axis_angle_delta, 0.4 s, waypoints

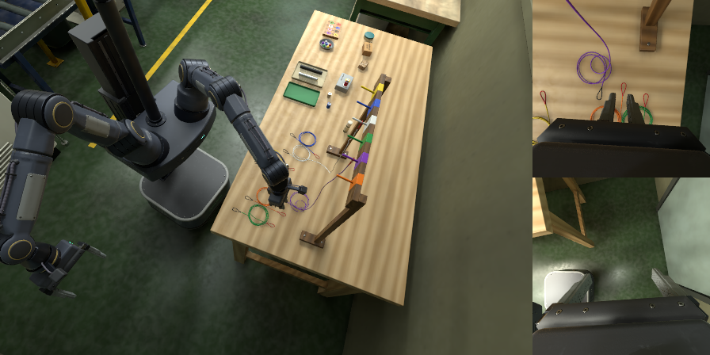R 306 -598 224, 34 4 -94, 10 -99 0, 110. L 663 -43 97, 27 5 -96, 15 -99 -1, 19. Camera 729 -442 1080, -17 42 -89, 85 53 9

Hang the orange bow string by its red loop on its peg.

right position: 0.0 0.0 0.0
left position: -1.3 -0.8 -5.1; rotation: -0.17 0.98 -0.03 7.7
